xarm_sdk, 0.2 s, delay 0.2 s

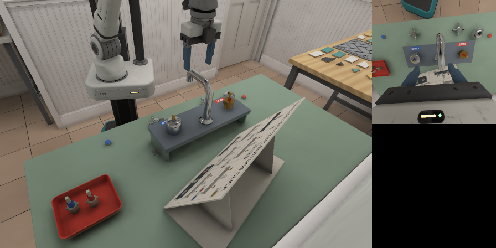R 506 351 1113, 0 0 -100, -42 91 0, 74. Camera 1096 201 1414, -72 15 -68, 16 99 5
arm.set_servo_cartesian([506.3, 351.5, 1113.0, -179.8, 0.2, -155.4])
arm.set_gripper_position(570)

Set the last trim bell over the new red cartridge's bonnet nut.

arm.set_servo_cartesian([442.5, 429.6, 1098.1, -179.7, 0.2, -155.4])
